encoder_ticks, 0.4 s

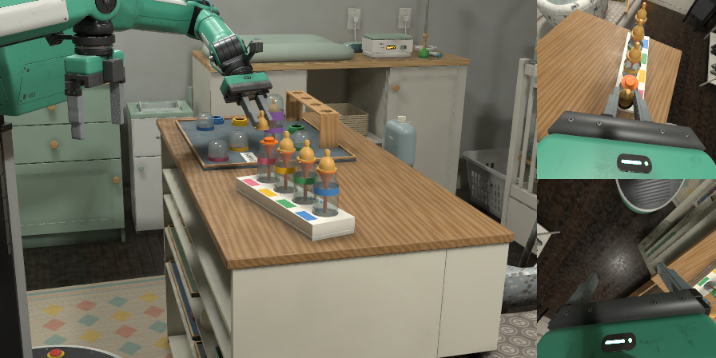R joints 90 64 -80 132 -83 98 -112, 422 -271 1097, 0 0 -100, 0 100 0, 110. L joints 59 75 -75 131 -128 39 28, 526 239 1008, 59 -46 -66, -63 -78 -2, 25. Torso joints 691. Base. Camera 1116 -1316 1385, -33 90 -30, 94 35 1
3075,2781,1139,3546,1103,3158,770,110,2717,2897,1197,3541,592,2491,2369,25,691,0,0,2048

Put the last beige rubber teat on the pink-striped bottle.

3074,2782,1138,3546,1102,3157,770,110,2712,2886,1202,3533,604,2485,2349,24,691,0,0,2048
